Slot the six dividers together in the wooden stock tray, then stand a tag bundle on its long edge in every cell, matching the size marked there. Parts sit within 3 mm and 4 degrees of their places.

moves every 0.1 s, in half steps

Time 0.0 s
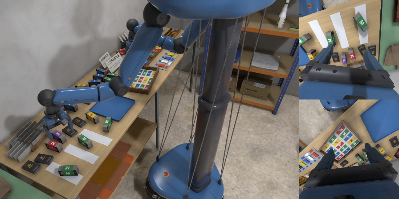C539 R469696595500600500421500438094e542663571 L383715446500600500421500438094e458663472

L500500500500500500460
R504500501500500504500 L508498490500502500460
R509498505504500512500 L523494475500506500460
R532496517506506517500 L542488452500516500500
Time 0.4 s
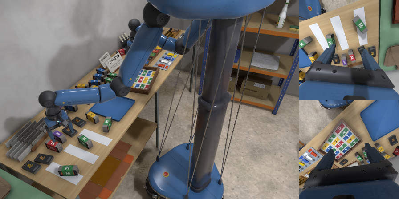C539 R471696596494600502421496439094e544664570 L386714442500600500419500442076e459664472

R564494529506512517500 L559482431500530500460
R594492541507522516500 L572480419500542500460
R615490553507532516500 L577478412500550500464
R623490559506540513500 L572482419500546500500
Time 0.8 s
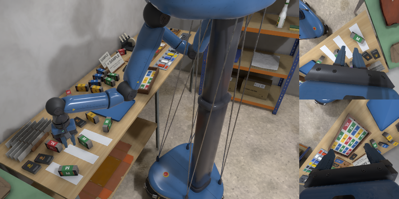C539 R489695604483598508413489452094e563673568 L399710426500600500406500466025e466666466

R623492559506544513500 L562484430500534500500
R623492559508548512500 L548488443498520499500
R625492559510550508500 L536492456498508499500
R627492560509550505500 L525494469
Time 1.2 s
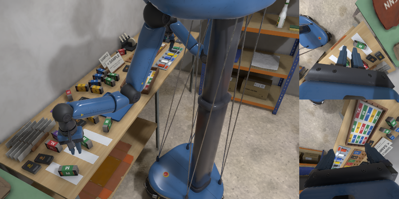C539 R520692618480595522402482488094e582677561 L411707412500600500401500483018e471667462

R629492561507548503500 L514496482
R624492557506542500500 L507498492
R613494550503536497500
R599496545501528496500
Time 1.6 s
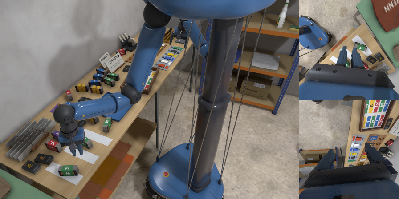C539 R546690629486594530403481517094e589677554 L413707410500600500401500483018e471667461

R585496540501520498500
R568496531499512497500
R551496522
R537498516
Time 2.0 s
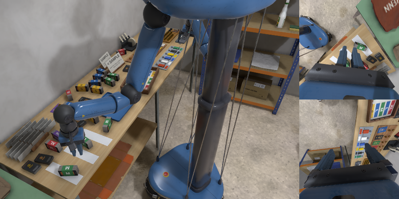C539 R560689635489595530405482524094e589677554 L412707410500600500401500483018e471667461

R522500511
R509500505
hold
hold
hold
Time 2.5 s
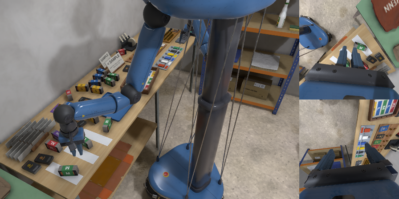C539 R562690636490595530405482524094e589677554 L412707410500600500401500483018e471667461

B500502497
L500498500 B501509489
B502518479
R496498499 B502527468
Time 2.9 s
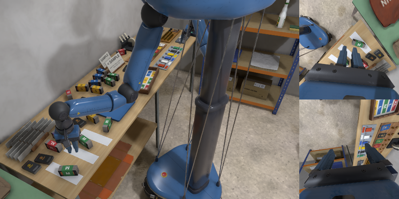C539 R565690633491595531406482528094e587677551 L405706415499600500401499488018e467667462

B503534459
B504540452
B505545447
B505548443
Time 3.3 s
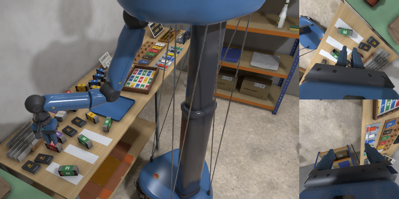C539 R567689623495595532410482540094e578677538 L379707427500600500400500501018e446667467

B506548441
B506548441
B506546443
B505543447
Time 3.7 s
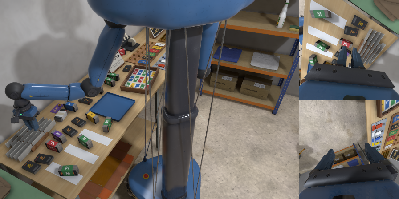C539 R569689607502595532420482558094e565677523 L346707453500600500402500521018e422667477

B504538453
B503532461
B502525470
B501516480
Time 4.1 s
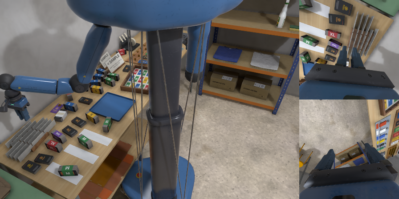C539 R568689599506595532427482566094e554677514 L329708470500600500405500531018e407667486

B501507491
hold
hold
hold
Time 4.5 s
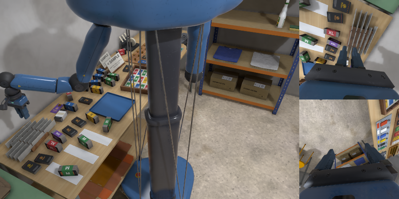C539 R569690598506595532428482567094e553677514 L329707472500600500405500532018e405667488

hold
hold
hold
hold
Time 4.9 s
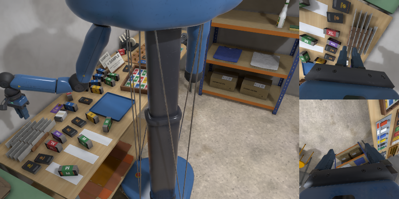C539 R568689598506595532428482567094e553677514 L329707471500600500405500532018e405667488

hold
hold
R502502501 L502500501
R500508500e500508500 L500508500e500508500
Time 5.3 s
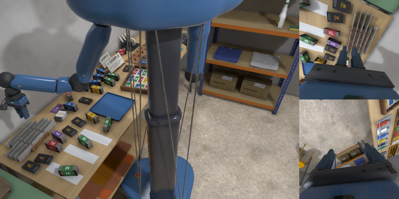C539 R569690598506595532428482567094e553677514 L329707471500600500405500532018e405667488

R498518499e500520500 L500520500e500520500
R498530499e500534500 L500532500e500534500
R500542500e501540498 L500542500e500540500
R502550501e498542493 L500550500e502542501
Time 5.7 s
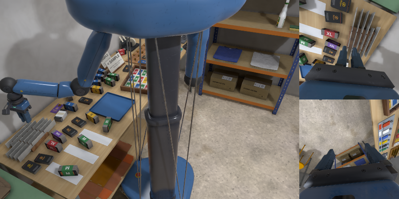C539 R569698598506595532428482567094e553684513 L329716471500600500405500532018e405673488

R502548501e500540496 L500548500e502540501
R500542500e499540497 L500540500e500540500
R501540498e500540500 L500538500e500540500
R501540498e500540500 L500540500e500540500
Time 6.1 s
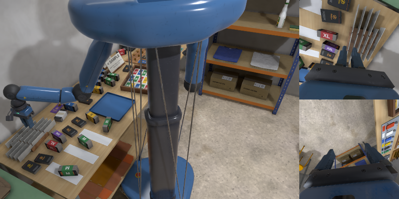C539 R569708598506595532428482567094e553692512 L329725471500600500405500532018e405682488

R498540499e500540500 L500540500e500540500
R500536500e501540503 L500536500e500540500
R500536500e501540503 L500536500e500540500
R500540500e500540500 L500540500e500540500
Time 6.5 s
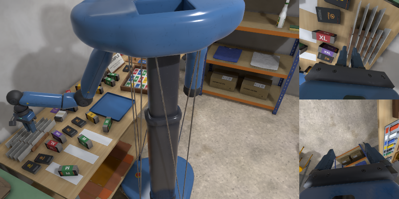C539 R569715598506595532428482567094e553701513 L329733472500600500405500532018e405691488

R500540500e500540500 L501540498e500540500
R500538500e500540500 L501538498e500540500
R500538500e500540500 L500538500e500540500
R500540500e500540500 L500538500e500540500
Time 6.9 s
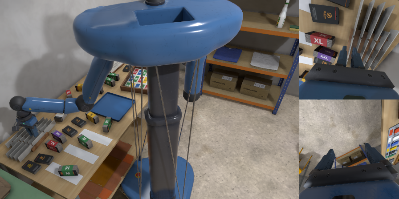C539 R569726598506595532428482567094e553710513 L329743471500600500405500532018e405700488

R500536500e501540503 L500536500e500540500
R500526500e501540509 L500526500e498538499
R500514500e502526507 L500514500e498526499
hold
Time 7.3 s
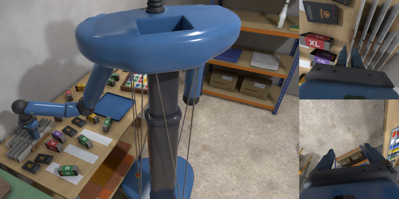C539 R569730598506595532428482567094e553718514 L329748471500600500405500532018e405708488

hold
hold
hold
hold
L498496512500502500500
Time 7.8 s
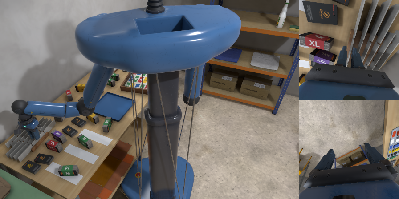C539 R569730598506595532428482567094e553718514 L329748471500600500405500532018e405708488

L495490524500504500500
L493494523500504500500
L496504516
L499508508
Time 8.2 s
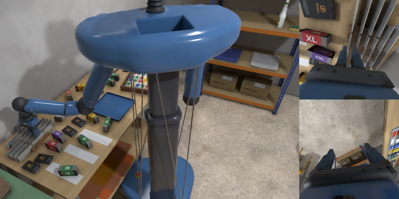C539 R569731598506595532428482567094e553718514 L328747476500600500406500534018e404707489

L499508502
hold
hold
L500500500
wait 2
L501506498
